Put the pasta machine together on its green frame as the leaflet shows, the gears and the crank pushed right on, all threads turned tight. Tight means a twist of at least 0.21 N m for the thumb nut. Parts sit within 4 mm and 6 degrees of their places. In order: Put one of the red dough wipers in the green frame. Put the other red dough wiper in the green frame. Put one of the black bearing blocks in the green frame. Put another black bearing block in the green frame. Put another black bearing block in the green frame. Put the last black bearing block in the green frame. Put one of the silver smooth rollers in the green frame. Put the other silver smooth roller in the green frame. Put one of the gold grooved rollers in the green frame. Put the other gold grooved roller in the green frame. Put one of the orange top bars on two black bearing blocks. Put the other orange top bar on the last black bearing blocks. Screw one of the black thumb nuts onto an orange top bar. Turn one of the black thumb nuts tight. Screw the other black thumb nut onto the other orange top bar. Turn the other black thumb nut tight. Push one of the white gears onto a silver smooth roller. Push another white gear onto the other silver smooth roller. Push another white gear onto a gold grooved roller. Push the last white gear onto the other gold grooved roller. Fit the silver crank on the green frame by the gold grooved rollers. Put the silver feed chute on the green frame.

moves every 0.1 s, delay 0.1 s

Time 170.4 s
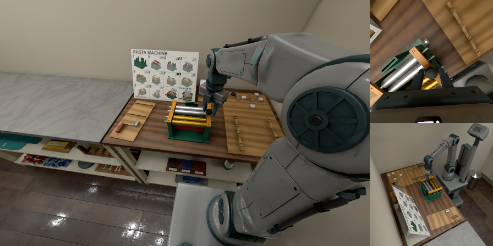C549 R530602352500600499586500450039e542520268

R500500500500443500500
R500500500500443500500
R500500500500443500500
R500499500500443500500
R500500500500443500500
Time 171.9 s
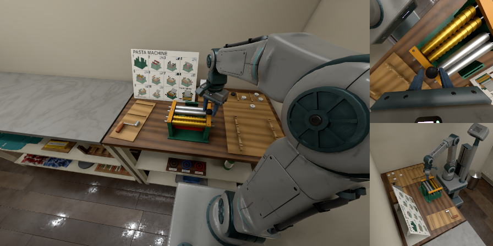C549 R530602352500600499419500559039e542520268

R500500500500478500500
hold
hold
R500500500500500500461
hold
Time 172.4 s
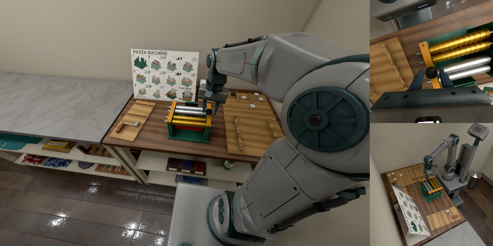C549 R530602352500600499405500533039e542520269

hold
hold
R501500500500513500500
R501500500500535500500
R500500500500551500500
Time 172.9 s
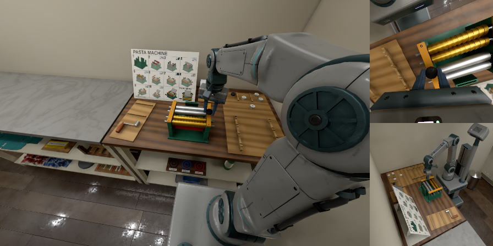C549 R530602352500600499411500545029e542520269

R500500500500556500500
R500500500500557500500
R500500500500557500500
R500500500500557500500
R500500500500557500500
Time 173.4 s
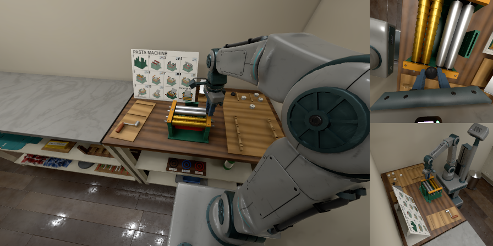C549 R530602352500600499503501600029e542520268

R500500500500557500500
R501500500500557500500
R501499500500557500500
R501499500499557500500
R501499500499557500500
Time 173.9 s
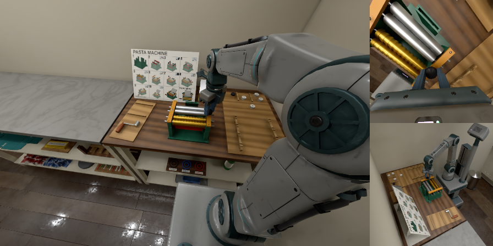C549 R530602352500600500583500556029e542520268

R501499500500557500500
R500499500500557500500
R500499500500557500500
R500499500500557500500
R501499500500557500500
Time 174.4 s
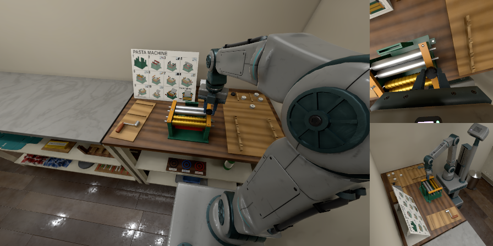C549 R530602352500600499590500457029e542520268

R501499500500557500500
R501499500500557500500
R501499500500557500500
R501499500500557500500
R501499500500557500500
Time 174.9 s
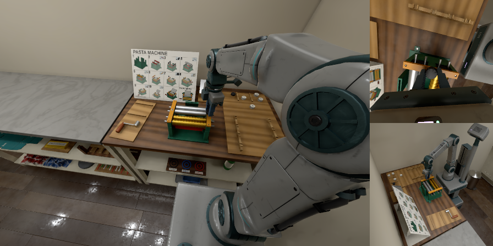C549 R530602352500600499508499400029e542520268

R501499500500557500500
R501499500500557500500
R501499500500557500500
R501499500500545500500
R501499500500522500500
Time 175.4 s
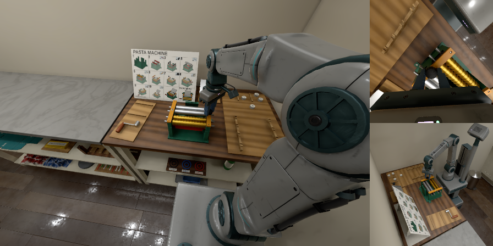C549 R530602352500600499415500447029e542520268

R501499500500506500500
hold
hold
R501499500500499500510
hold
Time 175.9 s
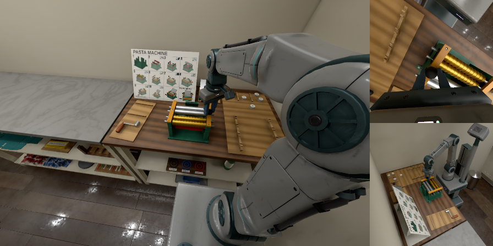C549 R530602352500600499412500452029e542520268

R501500500
hold
R499500500500488500500
R499500500500467500500
R500500500500452500500
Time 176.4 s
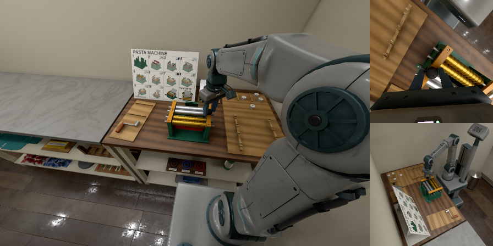C549 R530602352500600499419500441039e542520268

R500500500500447500500
R500500499500447500500
R500500499500447500500
R500500500500447500500
R500500501500446500500
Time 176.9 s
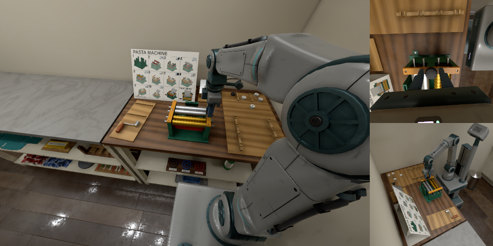C549 R530602352500600500513500401039e542520268

R500500500500446500500
R500500500500447500500
R500500500500447500500
R500500500500447500500
R500500500500446500500
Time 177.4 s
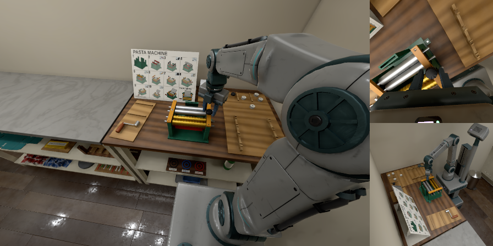C549 R530602352500600500585500447039e542520268

R500500500500446500500
R500500500500447500500
R501500500500447500500
R501499500500447500500
R500500500500447500500
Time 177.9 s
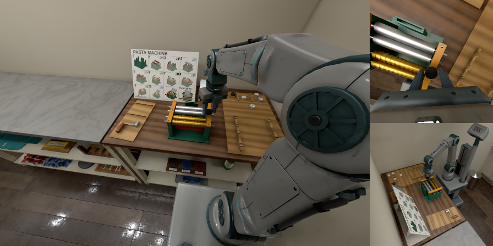C549 R530602352500600499591501541039e542520268

R500500500500446500500
R500500500500446500500
R500500500501447500500
R500500500501447500500
R500500499500446500500
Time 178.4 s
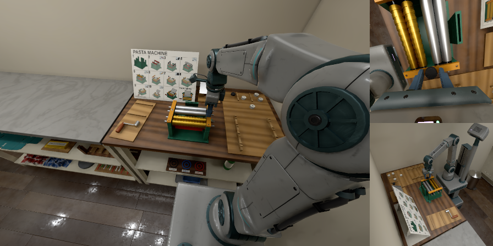C549 R530602352500600500516501599039e542520268

R500500500500446500500
R500500500500447500500
R501499500501447500500
R501500500501458500500
R500500500500479500500
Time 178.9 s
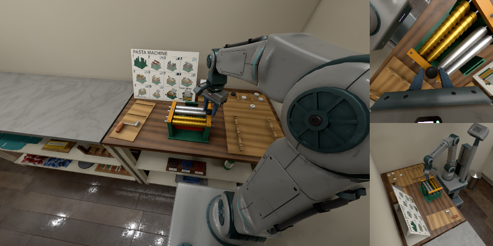C549 R530602352500600500428500569039e542520268

hold
hold
R500500500500500500461
hold
hold
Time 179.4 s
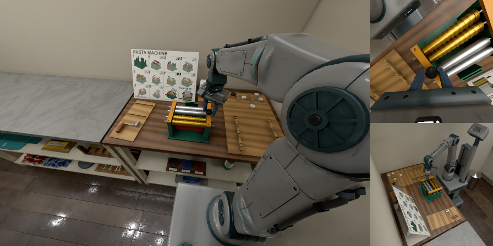C549 R530602352500600499421500561028e542520268

hold
R500500500500513500500
R500500500500535500500
R500500500500550500500
R500500500500555500500
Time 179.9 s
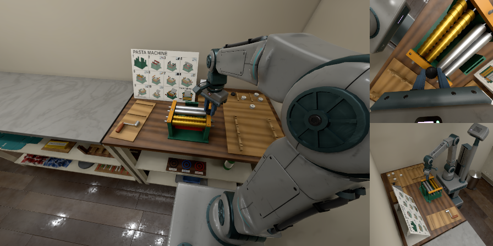C549 R530602352500600499453500588028e542520268

R500500500500556500500
R500500500500557500500
R500500500499557500500
R500500500499556500500
R500500500499556500500
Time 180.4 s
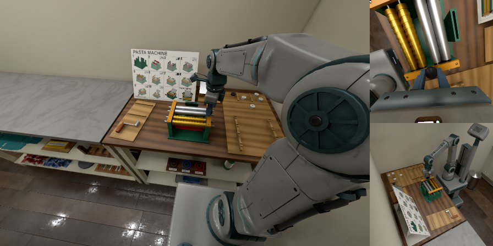C549 R530602352500600500552500585028e542520268

R500500500499557500500
R500500500499557500500
R500500500500556501500
R500500500500556501500
R500499500500556501500
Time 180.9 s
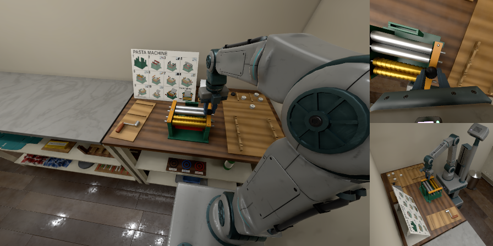C549 R530602352500600500600500509028e542520268

R501499500500557501500
R501499500500557501500
R501499500500556501500
R501499500500556501500
R501499500500557501500
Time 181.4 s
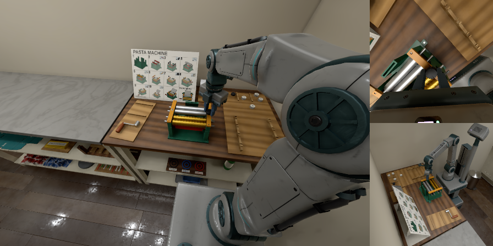C549 R530602352500600499550499413028e542520268

R501499500500557501500
R501499500500556500500
R501499500500556500500
R501499500500545500500
R500499500500524500500
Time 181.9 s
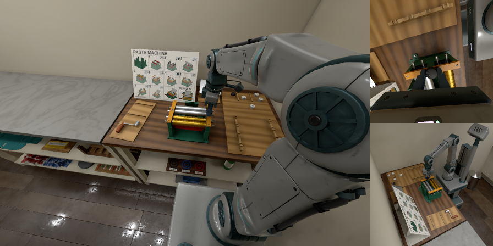C549 R530602352500600499463499407028e542520268

hold
hold
R500499500500502500511
hold
hold
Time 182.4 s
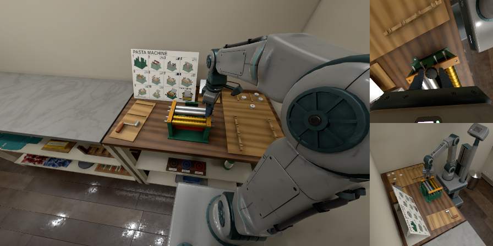C549 R530602352500600499453499412039e542520268

hold
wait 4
R500501500
hold
hold
hold
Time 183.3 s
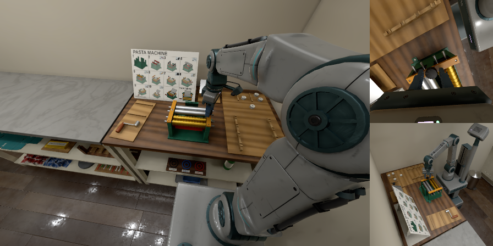C549 R530602352500600499452499412039e542520268

R500495500
R501489500
R501488499
R500491500
R500494500
R500497500
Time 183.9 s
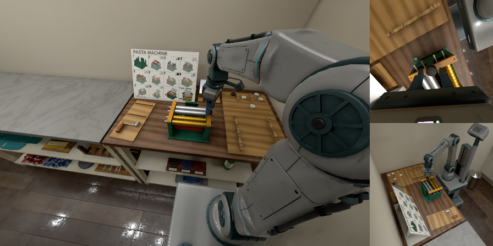C549 R530598352500600499452499412039e542520267

hold
hold
R500499500
R500496500e500496500
R500489500e500489500
R500482500e500482500
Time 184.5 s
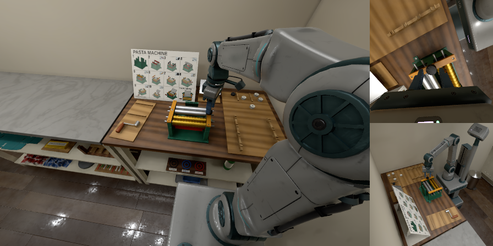C549 R530597352500600499452499412039e542519267

R500477500e500479499
R500474500e500479499
R500476500e500479499
R500477500e500479500
R500479500e500479500
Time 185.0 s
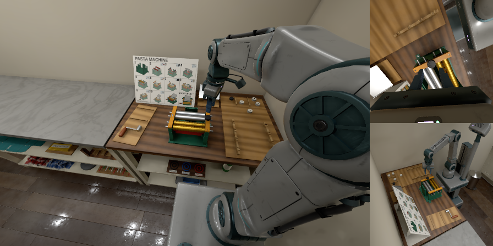C549 R530596352500600499452499412039e542519267

R500480500e500479500
R501480500e500479500
R501480500e500479500
R500480500e500479500
R500481500e500479500
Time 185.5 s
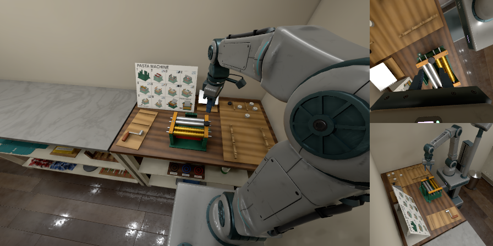C549 R530596352500600499452499412039e542520267

R500485500e500479501
R500492500e500487501
hold
hold
hold
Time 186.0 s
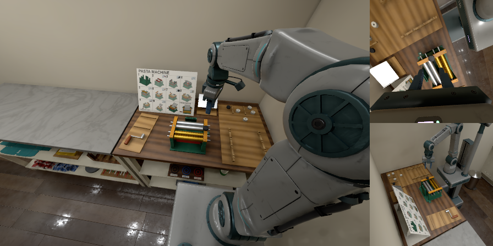C549 R530598352500600499452499412039e542520267

hold
R502499502500497500500
R504498506500493500500
R508497510500489501500
R510496514500485501500
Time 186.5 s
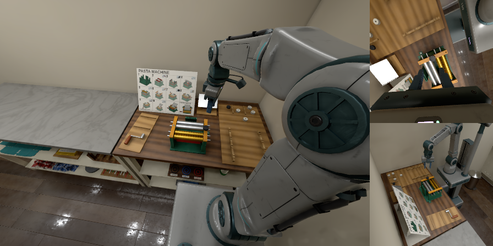C549 R532597354500600499460499408039e542521269

R512496516501482501500
R512497517501481501505
R512499516501481501500
R512501516500481500500
R512503516500480500500
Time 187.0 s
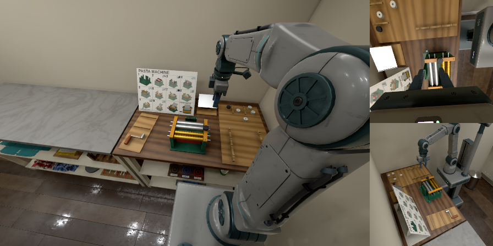C549 R537596362498600500490500400039e543521275

R511505517501480501500
R511508516501481501500
R511510515501481501500
R511512514501481501500
R511512515501481500500
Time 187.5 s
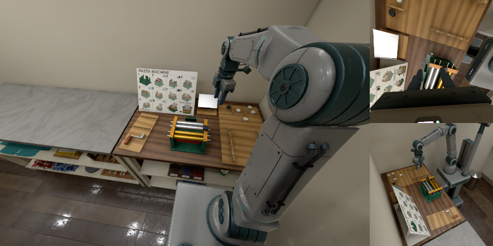C549 R543600371496600500526501403044e546523283

R511512515501480500500
R510513515500480500500
R511513515501481500500
R511512515501481500500
R511512514501481500500e512507515
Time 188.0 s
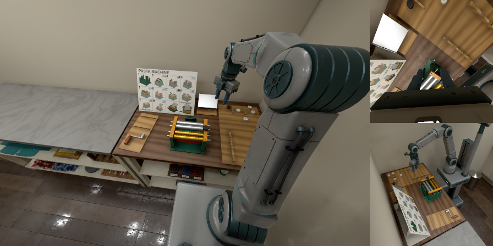C549 R549606379496600499559502419044e549527292

R511512515501481500500
R512513515501481501500
R511512515501480501500
R510513515501480500500
R511512515502481500500
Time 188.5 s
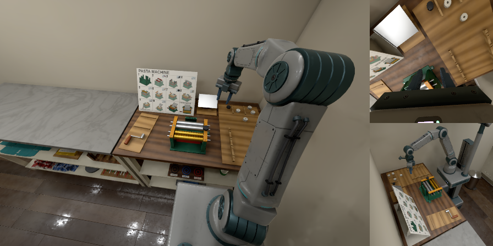C549 R555613387495600499584504445044e555531301

R511512514502481500500
R511512514501481500500
R511513515501481500500
R511513515501481500500
R511513514501481499500
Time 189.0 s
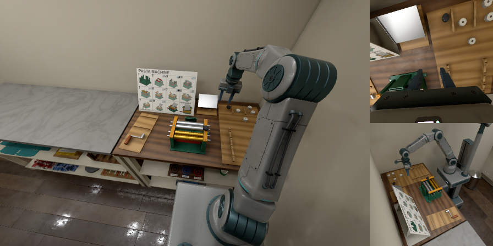C549 R561621395495600500598505482044e561538311

R510513514501481499500
R510513514501480499500
R510513514501480500500
R511513513501481500500
R511514514501481499500
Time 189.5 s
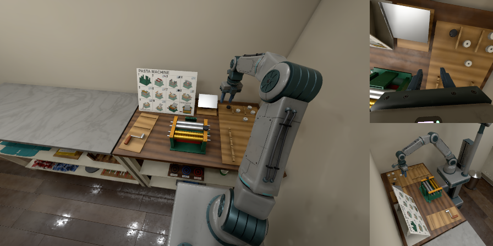C549 R567628403495600499598505518044e566545318

R510514514501481499500
R510514514500481499500
R511513513500481499500
R510513513501481500500
R510514513501481500500
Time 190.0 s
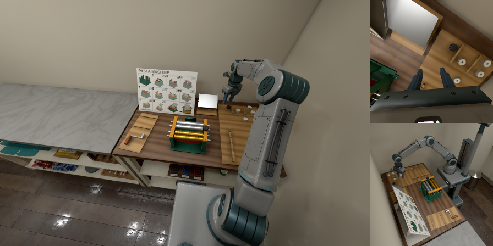C549 R572634409497600498587503549044e570552324

R510514514501481499500
R510514514501480499500
R510513514501480499500
R511514514500481499500
R510514514500481499500
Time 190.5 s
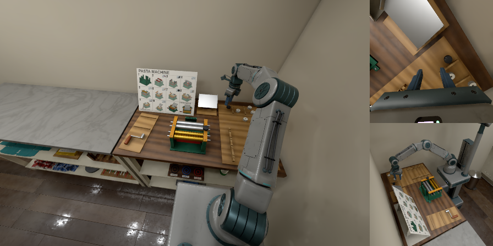C549 R578642417499600499562502579044e574565332

R510514514501481500500
R510513513501481500500
R511514513501481499500
R510514514501481499500
R508511512500483499500
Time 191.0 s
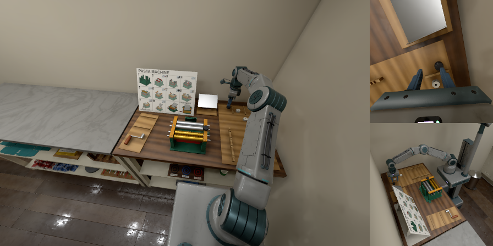C549 R583649424499600499533501594044e576574337

R507509509500487500500
R504506506501492500500
R503504503501495500500
R501501502500497499500
R501501502
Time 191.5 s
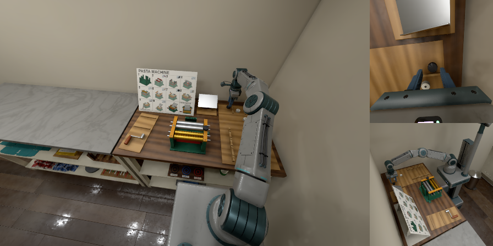C549 R586653428500600499515501599044e576583341

R500501501500499500500
R501501500
hold
hold
hold
hold
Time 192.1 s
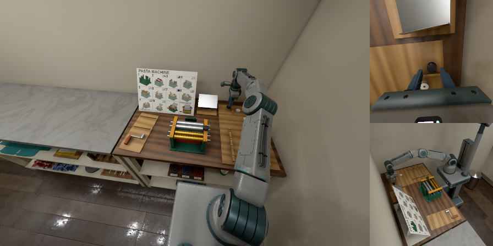C549 R586653428500600499514501599044e576584341

hold
R500506500
R500513501
R500516501
R500514500
R501511500
R501510500
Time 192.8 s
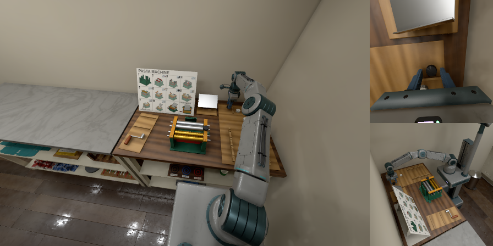C549 R586659428500600499514501599044e576586342

R500507500
R500504500
R500501500
hold
hold
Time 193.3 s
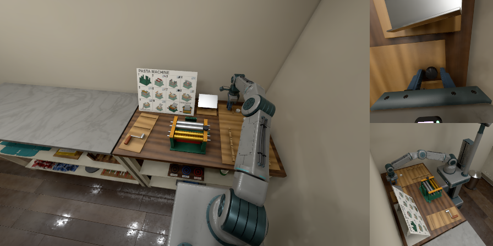C549 R586662428500600499514501599044e576587343

R500499500500499500460
R500500500500499500460
R500500500500500500460
hold
hold
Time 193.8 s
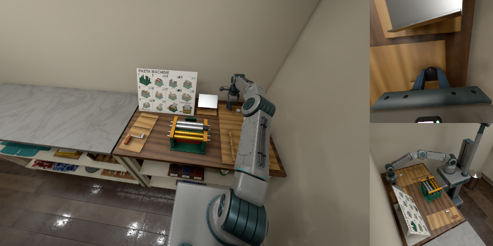C549 R586662428500600499514501599029e576587343

hold
R497491497500499500500
R491482494500497500500
R481474486500494500500
R472472480500490500500e501460481
R466470476500488500500e499458478
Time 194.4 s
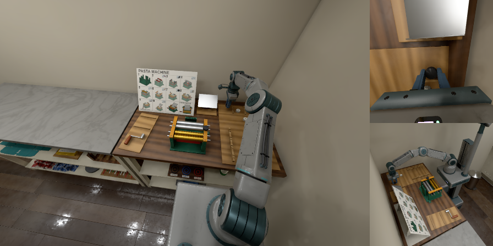C549 R580654424500600500507500600029e576579339

R464470474500488500500e496460478
R463471474499488500500
R463472473499488500500
R462475472499488500500
R461478472500488500500
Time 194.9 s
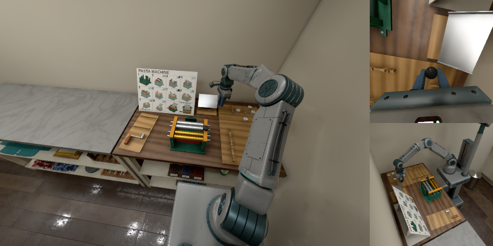C549 R561639410501600500485500599029e573558328

R459482472500488501500
R458485471499488501500
R458488470499488500500
R457490469500487500500
R457492469500488500500
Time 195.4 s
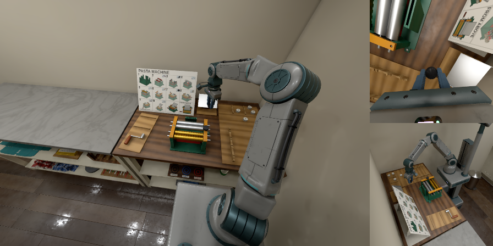C549 R537630393501600500461500592029e565543315

R457493470500488500500
R457493470499488501500
R457493469499488501500
R457493470500488500500
R457494470500488500500
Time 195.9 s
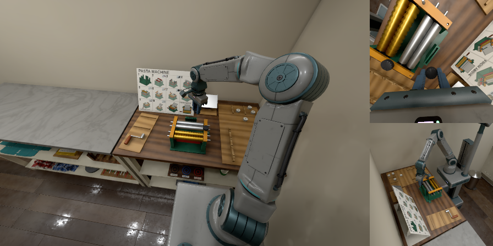C549 R513626377501600500441500581029e557535308

R457496469500488500500
R458497469500488500500
R460500472499489500500
R464503475499490500500e491500502
R473505481500492501500
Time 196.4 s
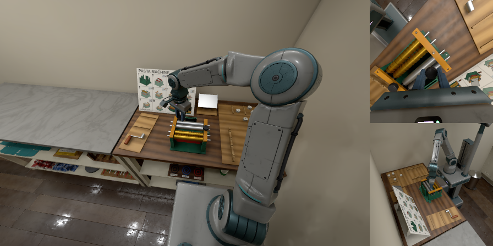C549 R494626363501600500427501568029e550533305

R482504487500494501500
R490502493
R495502497500499500500
R498501499
hold
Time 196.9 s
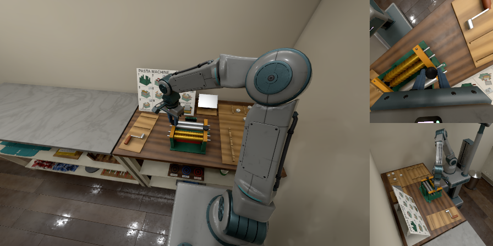C549 R486627358500600500422500562029e548533306

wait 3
R501503500
R500505500
R500505500
R500504500
R500505500
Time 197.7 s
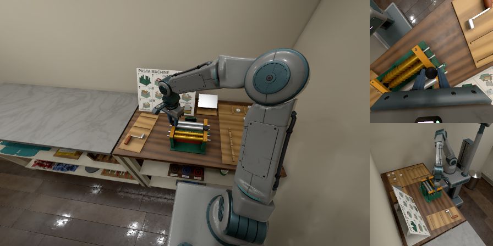C549 R486629358501600500422500563029e548534307

R500505500
R500503500
R500501499
hold
hold
